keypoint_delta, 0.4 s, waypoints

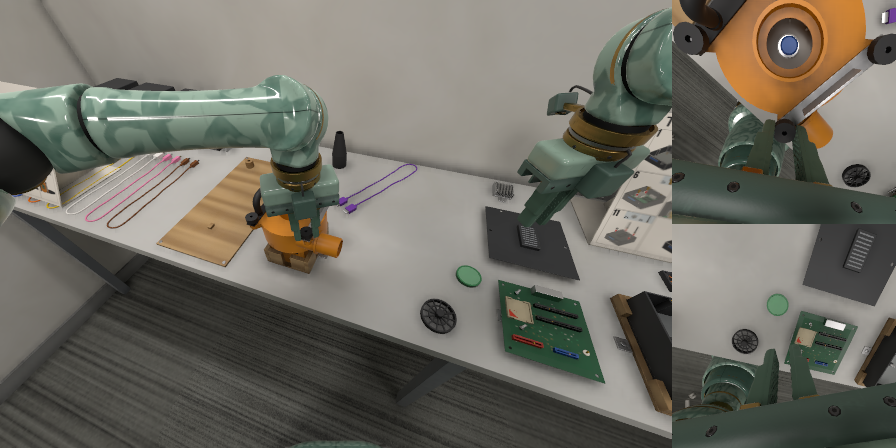R 302 275 263, 2 100 0, 99 -2 17, 14. L -54 345 293, 0 100 0, 97 0 25, 21. Base. Head 0 48. Camera 1294, 0 74 67, 100 0 0

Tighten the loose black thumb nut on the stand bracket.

R500500500 L500502499485499470511499532
